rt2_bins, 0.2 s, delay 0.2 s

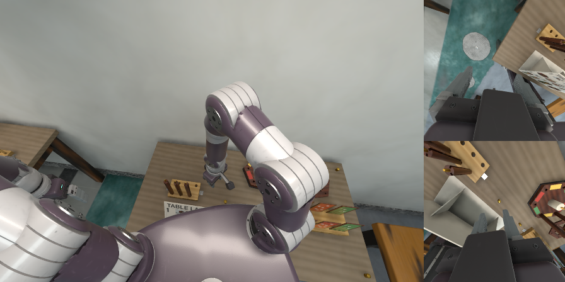R 305 -91 263, 2 -2 -100, 59 -81 2, 38. L 280 420 406, -1 0 -100, 0 -100 0, 94. Base. Camera 11 -13 1019, 55 -12 -83, -21 -98 0

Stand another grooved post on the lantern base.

0 136 150 125 128 128 138 153 128 128 128 128 128 128 0 128 128 128
